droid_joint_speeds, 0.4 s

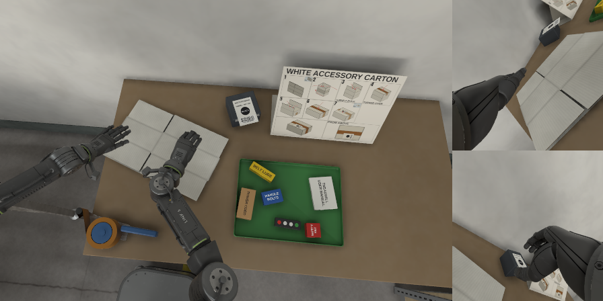R joints 49 19 -66 70 -21 -58 86, 704 -132 213, 55 -14 -82, 80 -20 57, 39, tips 13 13 104, 18 65 106, 3 66 105, -10 66 102, -23 68 92. L joints 62 27 -86 61 54 -29 22, 666 140 139, 11 0 -99, -90 42 -10, 25, tips 47 -88 62, 23 -121 81, 4 -129 86, -14 -119 85, -34 -103 71. Torso joints 843. Base. Camera 408 -303 1066, 32 5 -95, 14 -99 0

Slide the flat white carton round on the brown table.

[-0.01, 0.02, 0.00, 0.03, 0.00, 0.00, 0.00, 0.51, 0.000, 0.000, 0.000, 0.000, 0.000, 0.000, 0.000, 0.000, 0.000, 0.000, 0.000, 0.000, 0.000, 0.000, 0.000, 0.00, 0.00, 0.00, 0.02, -0.04, -0.01, 0.03, 0.69, 0.000, 0.000, 0.000, 0.000, 0.000, 0.000, 0.000, 0.000, 0.000, 0.000, 0.000, 0.000, 0.000, 0.000, 0.000, 0.000, 0.003, 0.094, -0.191]
